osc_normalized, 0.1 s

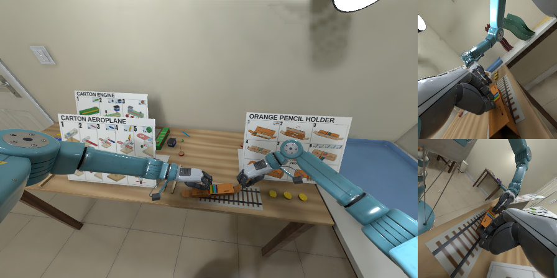R 475 -133 50, -2 17 -99, -13 98 17, 1, tips 15 39 124, 21 55 125, 4 55 125. L 453 32 54, 5 -50 -87, -7 86 -50, 2, tips 15 -39 124, 21 -55 125, 4 -56 125. Base. Head 3 41. Camera 160 4 569, 75 4 -66, 5 -100 0

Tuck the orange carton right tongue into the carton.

[-0.002, 0.024, -0.017, -0.022, -0.001, 0.000, 0.96, 0.000, 0.000, 0.000, 0.000, 0.000, 0.000, 0.000, 0.000, 0.000, 0.000, 0.000, 0.000, 0.000, 0.000, 0.000, 0.87, 0.000, 0.011, 0.000, 0.000, 0.000, 0.000, 0.000, 0.000, 0.000, 0.000, 0.000, 0.000, 0.000, 0.000]
